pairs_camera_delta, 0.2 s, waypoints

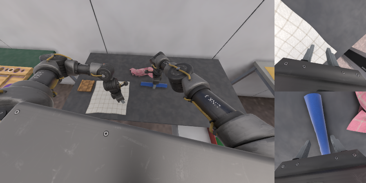R 152 -68 830, 0 50 86, 9 -86 50, 67. L -117 63 715, 17 50 85, 44 73 -52, 40. Base. Head 12 60. Camera 1523, 0 -50 -87

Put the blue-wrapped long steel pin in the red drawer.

R: position x=-1 y=+6 z=+12 rotation rx=+0.1 ry=+0.1 rz=-0.1 | L: position x=+0 y=+0 z=+0 | base forward=+0 left=+0 turn_left=+0.0
